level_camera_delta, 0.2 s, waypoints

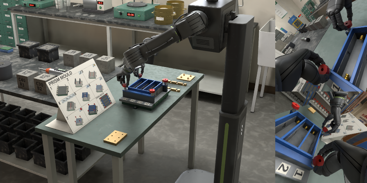R 4 897 2256, 1 100 1, -66 1 -75, 27, tips 13 20 105, 20 59 105, 5 59 105, -8 34 56, -18 33 50. L -82 896 2097, 0 100 -1, 57 0 -82, 24, tips 14 -20 104, 21 -57 106, 5 -57 105, -8 -34 55, -18 -33 50. Base. Camera 1815, 0 41 91, 100 1 0

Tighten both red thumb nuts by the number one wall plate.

R500499499500544501481t504533486i498484495m499482493r500500498l500500498 L501500499501544499481t503465484i497521492m499517492r500500497l500500498 B500500500
